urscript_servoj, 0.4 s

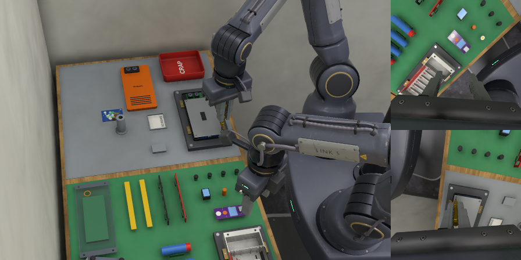R joints 3 18 39 112 -29 69 -65, 354 -96 92, 0 0 -100, 91 41 0, 7. L joints -27 -2 -6 119 -20 72 -14, 311 178 121, 0 0 -100, -68 -73 0, 54. Torso joints 397. Base. Camera 512 827 1069, -7 -67 -74, -100 5 4
servoj([0.0583, 0.3108, 0.6749, 1.9524, -0.5136, 1.2094, -1.1361]) # right
rq_move(238) # right
servoj([-0.4751, -0.0289, -0.1047, 2.0684, -0.3458, 1.2534, -0.2432]) # left
rq_move(131) # left
set_torso([0.397])
set_base([0.000, 0.000, 0.0000])

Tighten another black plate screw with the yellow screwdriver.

servoj([0.1898, 0.3428, 0.8383, 1.9571, -0.5655, 1.2390, -2.0798]) # right
rq_move(245) # right
